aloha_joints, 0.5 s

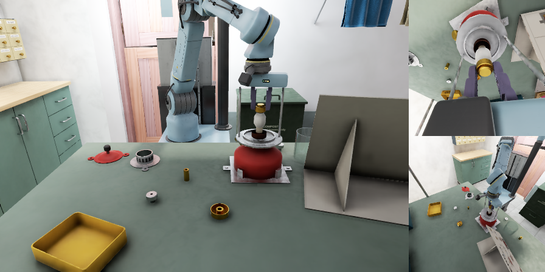R joints -29 21 5 90 -26 82 -156, 477 272 201, 1 0 -100, 21 98 0, 27. Torso joints 391. Base. Camera 1184 180 405, -92 -7 -39, -6 100 -3
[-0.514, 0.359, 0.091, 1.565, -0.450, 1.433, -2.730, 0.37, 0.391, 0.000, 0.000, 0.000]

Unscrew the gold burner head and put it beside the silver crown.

[-0.638, 0.340, -0.061, 1.593, -0.381, 1.423, -2.105, 0.58, 0.392, 0.000, 0.000, 0.000]
